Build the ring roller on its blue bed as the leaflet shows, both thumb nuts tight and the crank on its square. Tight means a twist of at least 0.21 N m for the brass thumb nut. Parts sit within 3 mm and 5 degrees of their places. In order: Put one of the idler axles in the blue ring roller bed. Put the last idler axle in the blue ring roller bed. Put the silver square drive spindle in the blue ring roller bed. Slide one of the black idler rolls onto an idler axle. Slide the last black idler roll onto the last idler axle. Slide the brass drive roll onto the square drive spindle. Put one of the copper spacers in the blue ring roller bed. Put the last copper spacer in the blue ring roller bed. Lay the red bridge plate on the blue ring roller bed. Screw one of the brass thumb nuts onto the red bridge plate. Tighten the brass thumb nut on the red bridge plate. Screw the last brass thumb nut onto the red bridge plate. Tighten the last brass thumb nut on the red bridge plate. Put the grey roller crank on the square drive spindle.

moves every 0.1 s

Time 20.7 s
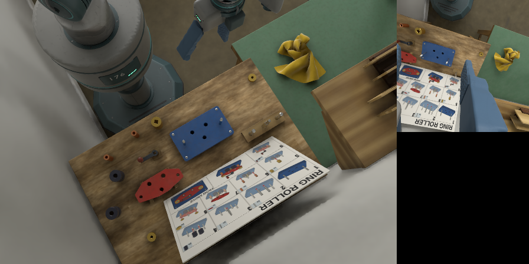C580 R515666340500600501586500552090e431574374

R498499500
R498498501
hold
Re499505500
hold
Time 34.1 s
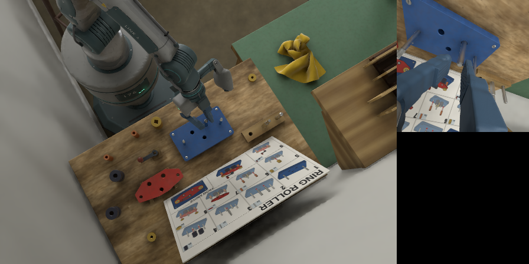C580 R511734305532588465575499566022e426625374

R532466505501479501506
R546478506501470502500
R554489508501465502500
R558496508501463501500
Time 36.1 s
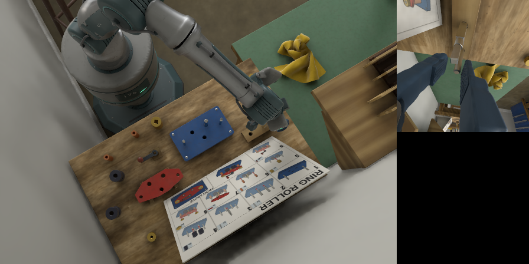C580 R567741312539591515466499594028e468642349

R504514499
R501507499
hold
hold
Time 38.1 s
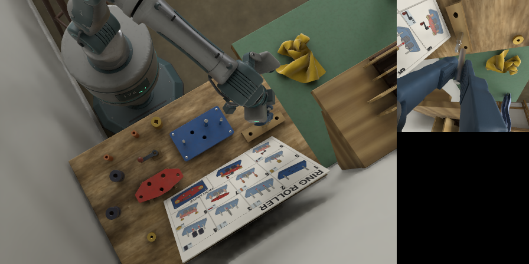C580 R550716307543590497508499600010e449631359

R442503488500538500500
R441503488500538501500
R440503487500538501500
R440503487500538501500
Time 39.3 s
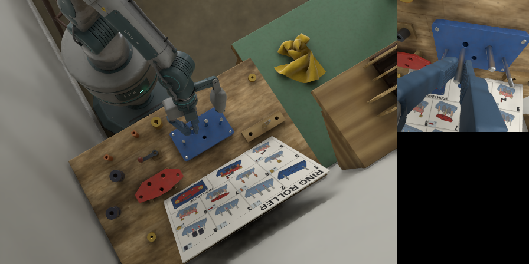C580 R499738297515591461594500534010e427625372

R500510501
hold
hold
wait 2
R499500501
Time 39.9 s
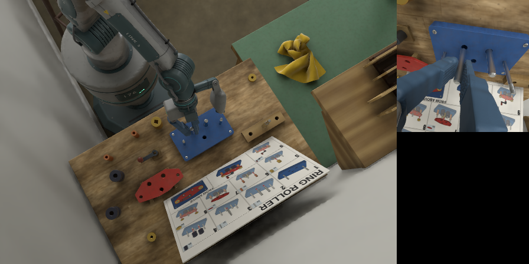C580 R499740297515591461594500535010e429625371

R499502501
R499504501
R499504501
R499504501
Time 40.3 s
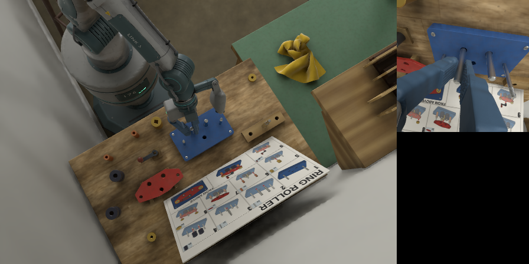C580 R499741298515591461594500535010e430625371

R500506500
R500507499
R500505499
R500504499
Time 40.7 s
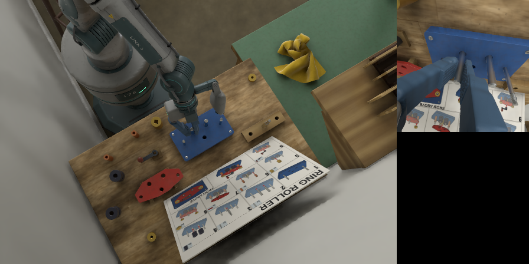C580 R499744298515591461594500535010e431626369

R500504499499500499511
R500503499
R500502499500500500500
hold
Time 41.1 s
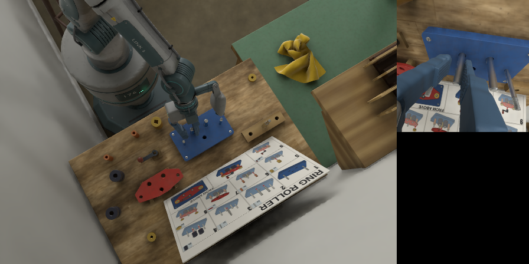C580 R499746297515591461594500534022e432626368

hold
hold
hold
R500490501
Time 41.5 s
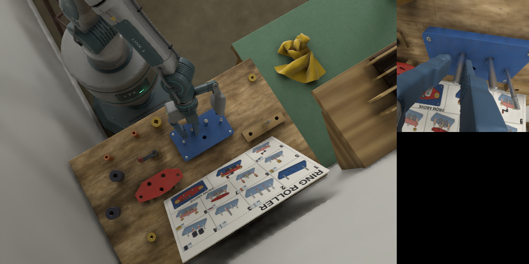C580 R499745297515591461594500534022e432626369

R501480501
R500471501
R502467501500497500500
R516468502500485500500
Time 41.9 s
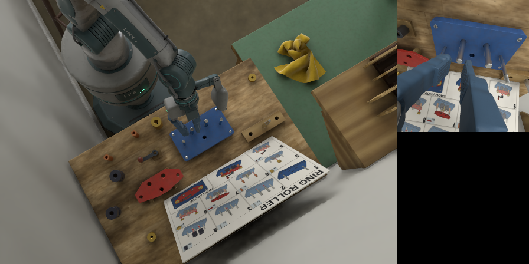C580 R501733298517591461592499539022e427625373

R532473504501471501506
R541482505501463502500
R544490506501461501500
R544493507502460501500
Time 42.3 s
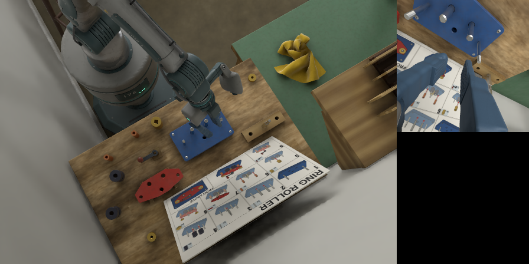C580 R518726300532592476560501580028e430625370

R543493507502460501500
R543493507501460501500
R543493507501460501500
R542493508501460501500
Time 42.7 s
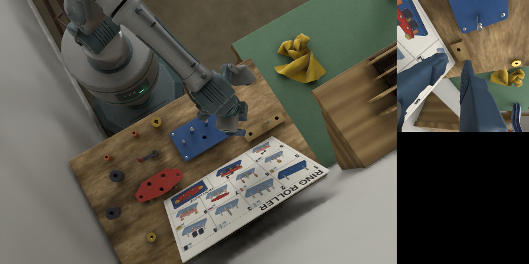C580 R537723302537593498505500600028e442629361

R541493507500460501500
R539494507500462501500
R534497506500466501500
R521506504500479500500
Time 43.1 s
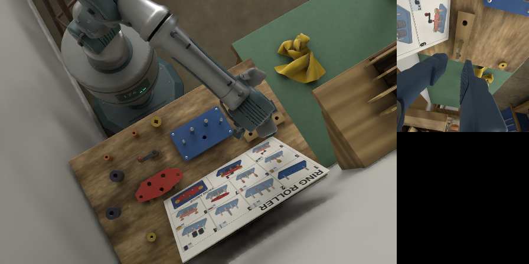C580 R553722305531594517454500589028e457636350

R508513502500491500500
R499510501
R498503500
hold
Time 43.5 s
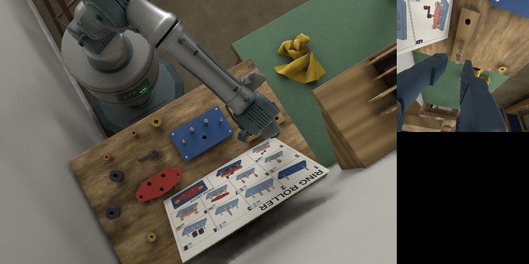C580 R554726305530594518450500587028e461639348

hold
R501506501
R503515501
R504522502
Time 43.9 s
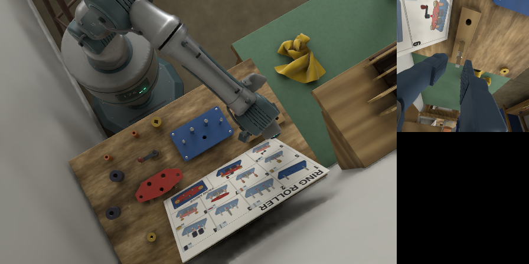C580 R555730305530594518451500587028e462639348

R505524502500499499500
R504522502
R503518501
R502514501
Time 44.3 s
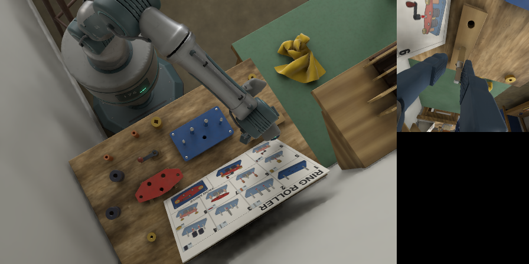C580 R557740306531593518450500586028e465642346

R502510501
R501505500
hold
hold
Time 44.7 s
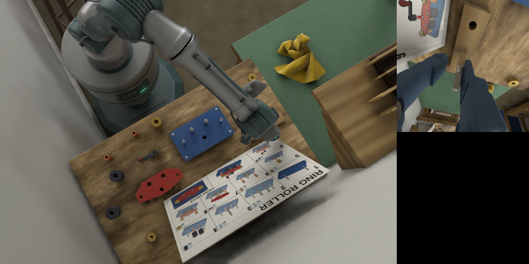C580 R558742305531593518450500587028e467643345

R499498500500500500472
hold
hold
hold
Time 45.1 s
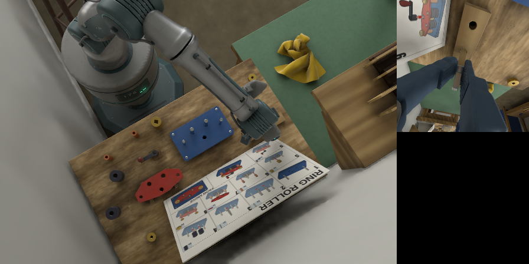C580 R558742306531593518450500586010e467643345

hold
hold
hold
hold
R499490500
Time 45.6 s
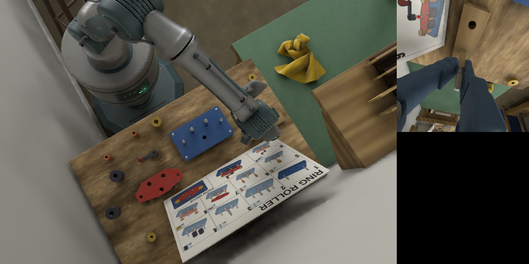C580 R558742306530593519450499586010e467643345

R498481500500501499500
R492475498500507499500
R484476496500514499500
R473481493500524500500
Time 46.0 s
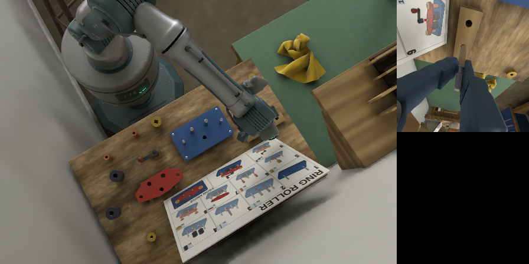C580 R555734305533593515459499591010e462639348

R464487490499533500500
R459490489499537500500
R458490490500538500500
R458491489500538500500
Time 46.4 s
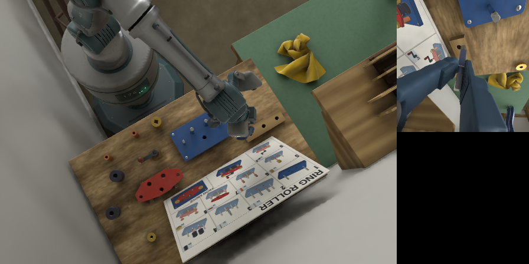C580 R539730300537593497510499599010e447631357

R457491488500539501500
R456491488500539501500
R457491489500539501500
R457495489499538500500
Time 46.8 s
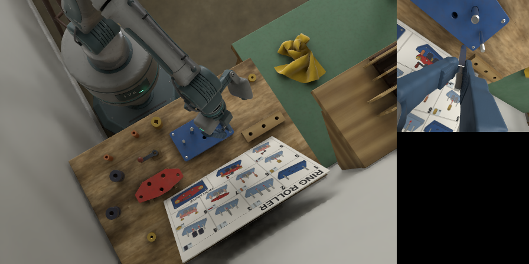C580 R521727295529593478563499578010e436627365

R460501490499535500500
R473513493499523501500
R488523497500511501500
R497524499
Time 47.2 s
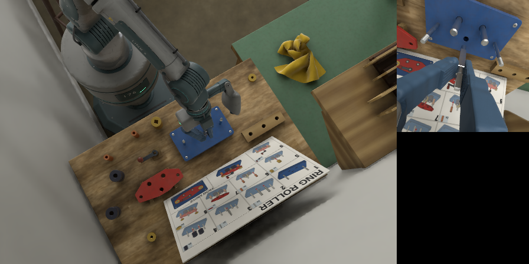C580 R509732292519593469586499551010e434626367

R499517501
R499508501
R499502501
hold
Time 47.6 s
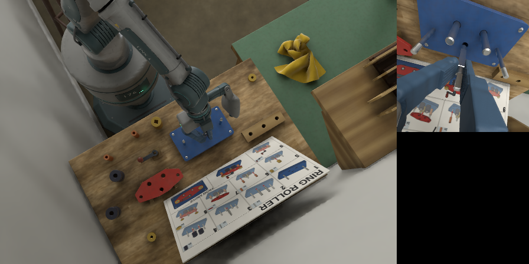C580 R509737292519593469586499550010e435627365

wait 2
R499500501
R500502501
R500503501
R499504501
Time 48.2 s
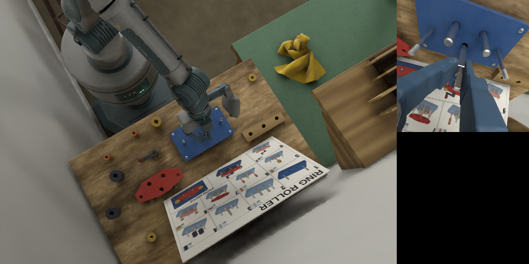C580 R510738293519593469586500550010e436627365

R499506501
R499508500
R499499500500500500500
hold
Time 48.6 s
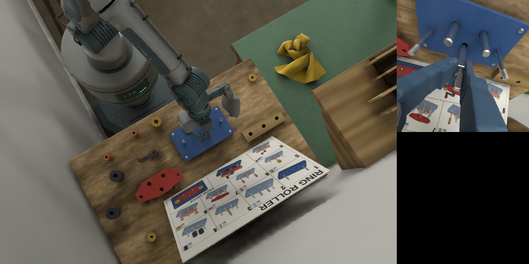C580 R510738292519593468586500550010e436627365

R499499500500500500500
hold
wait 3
R498500501
R498501501
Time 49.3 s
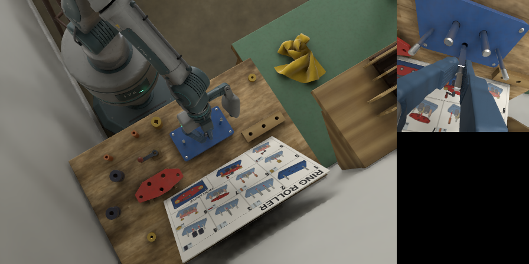C580 R510738293519593468586500551010e436627365

R498502501501500501500
hold
hold
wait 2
R497502502
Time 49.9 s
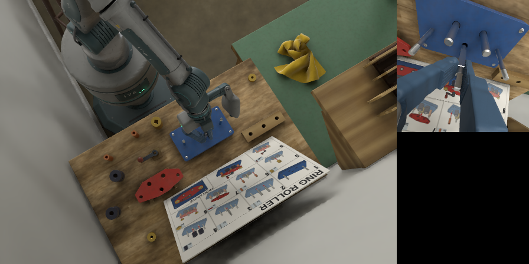C580 R510738293519593469586500551010e436627365

R498502502
hold
R500501501
R500502500
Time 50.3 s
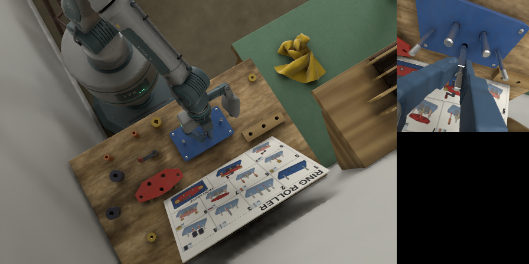C580 R509738293518593469586500551010e436627365

R500502499
hold
R499501499
R498501498
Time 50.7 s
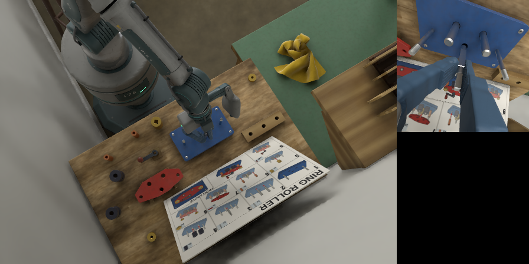C580 R510738293518594470586500551010e436627364

hold
R498502500
R498501502
hold
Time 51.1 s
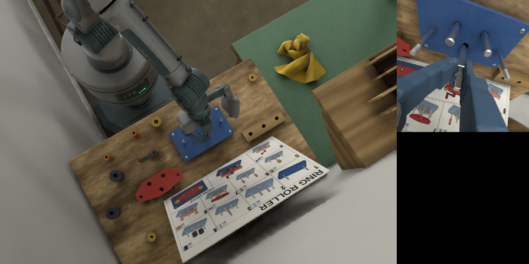C580 R509738292518593469586500551010e436627365

R498502503
R499502503
R499501504
R500502503
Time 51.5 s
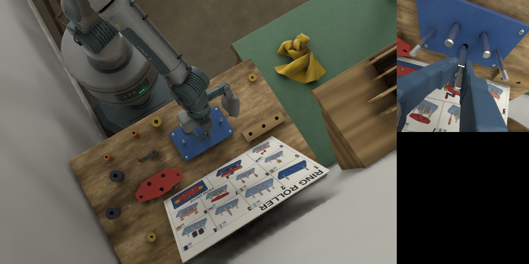C580 R509738293518593469586500551010e436627365

R501502502
hold
R499499500
R499500500
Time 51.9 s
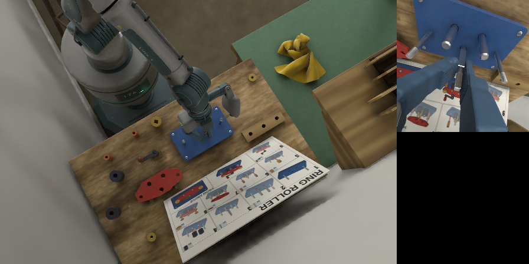C580 R509739293518594470586500550010e436627365

R499502500
R499503500500500500500
R499504500
R499504501
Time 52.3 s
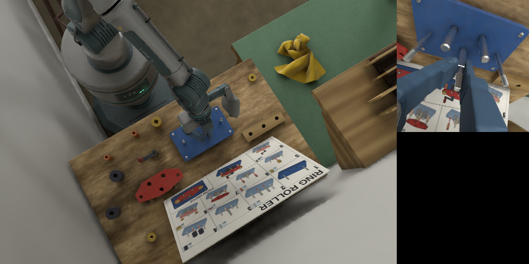C580 R509741293518594470586500550010e437627364

R499504501501500501500
R499503501
R499504501
R499505501
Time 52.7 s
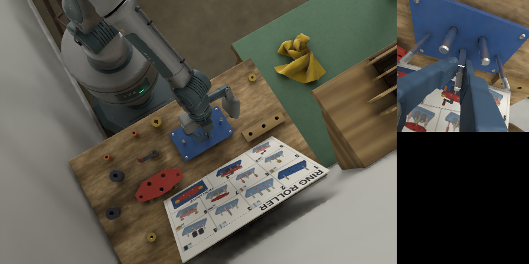C580 R509742293517594470586500550010e438628363

R499506501
hold
R498505501
R498504501501500501500
hold
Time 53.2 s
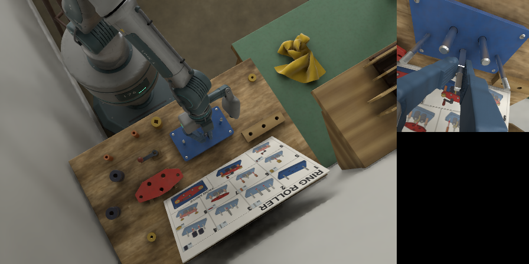C580 R510742293517594471586500551010e438628363

hold
R499499501500500500500
hold
hold
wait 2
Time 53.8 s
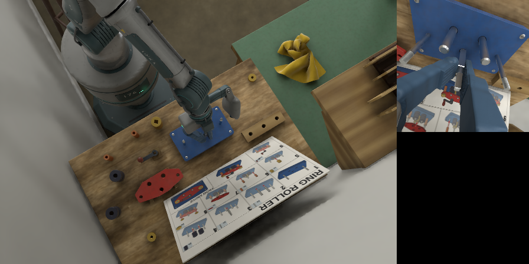C580 R510742293517594471586500551010e438628363

R499499501500500500510
hold
hold
hold
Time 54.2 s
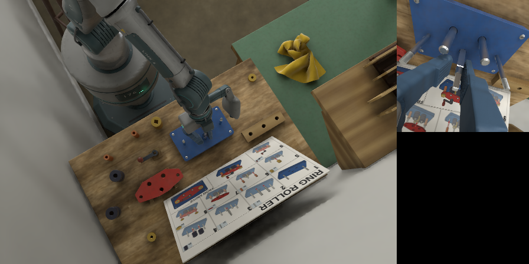C580 R509742293517594471586501551020e438628363

hold
hold
hold
R500490501
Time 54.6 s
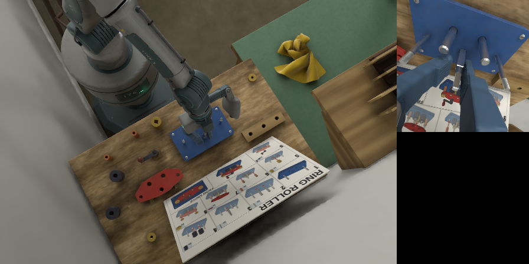C580 R510742293517594471586500551020e438628363

R501481501
R500473501
R498469500
R489467493499501499500
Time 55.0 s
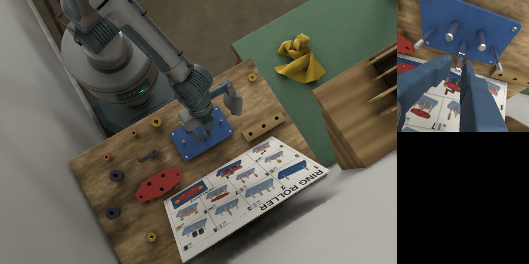C580 R510732294517594471586500551020e434626366

R478469485499502499534
R467483477499502499500
R460498471498503499500
R457507469498503499500
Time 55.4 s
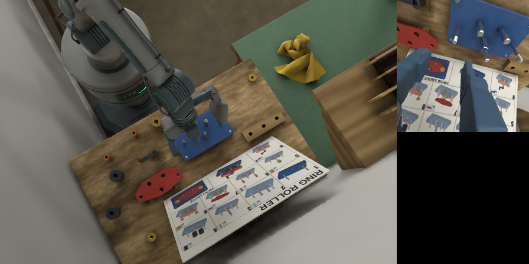C580 R498725284518593469588499548054e428625369

R457508469497503499500
R457508469497503499500
R456509469497504500500
R456509468497504500500
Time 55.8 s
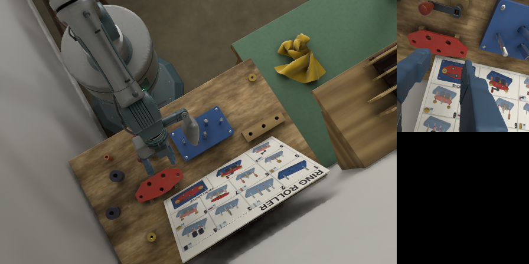C580 R479729271518592465590499544054e426625367

R457509469497503500500
R457509469497503500500
R457509469497504499500
R457509469498504499500
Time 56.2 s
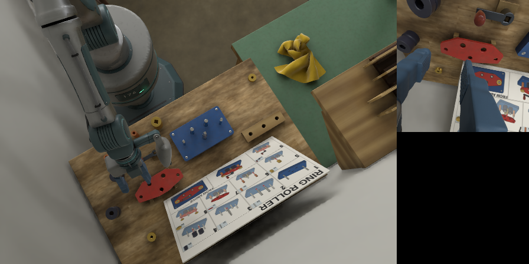C580 R461733257518590461592499540054e425626361

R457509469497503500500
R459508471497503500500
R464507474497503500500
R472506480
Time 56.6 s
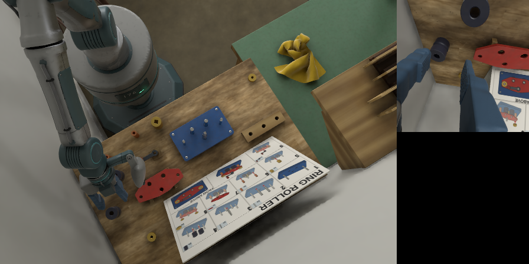C580 R444736245518589458593499536054e423628352

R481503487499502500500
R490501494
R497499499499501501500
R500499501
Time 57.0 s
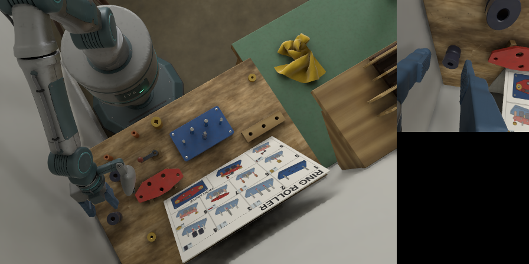C580 R439738241517589457594499535054e422629349

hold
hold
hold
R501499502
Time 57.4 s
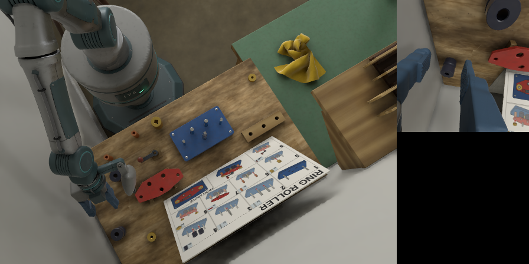C580 R439738241516588456594500535054e422629349

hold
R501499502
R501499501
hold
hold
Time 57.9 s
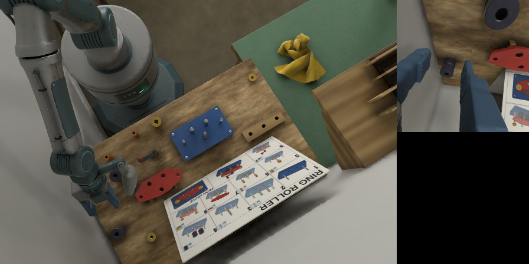C580 R439738241516588456594500534054e422629349

R503499494499505499494
R505499486499511499500
R508499478498517500500
R510499472497522500500
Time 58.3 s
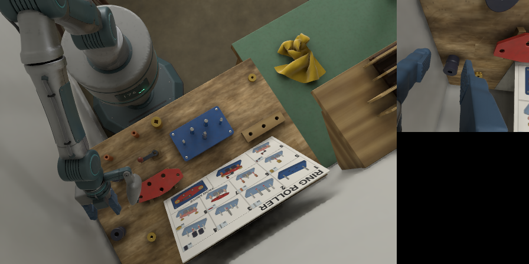C580 R441738235510588453598499520054e424630345

R512498469497523500500
R511498471497522500500
R508498478497518500500
R505498485497513500500
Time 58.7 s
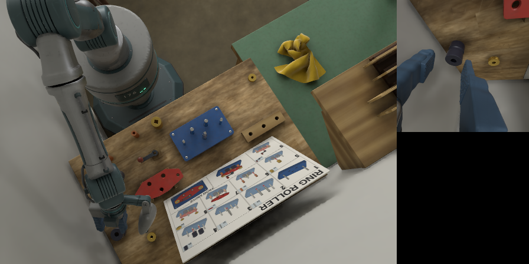C580 R446738223495587450599500489048e430635336

R503498493498507500500
hold
R500498501
hold
